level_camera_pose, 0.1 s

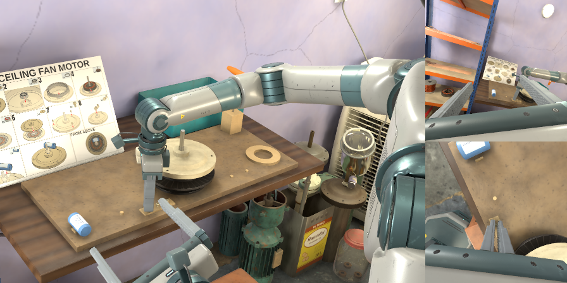R -79 881 1225, 0 100 0, -16 0 99, 8. L -74 613 773, -54 8 84, 74 -43 51, 128. Base. Camera 920, 5 48 87, 100 -10 0
R480720556500600500484500599008 L481653443446508584574457551128 B500500500

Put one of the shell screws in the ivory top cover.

R480720556500600500484500599000
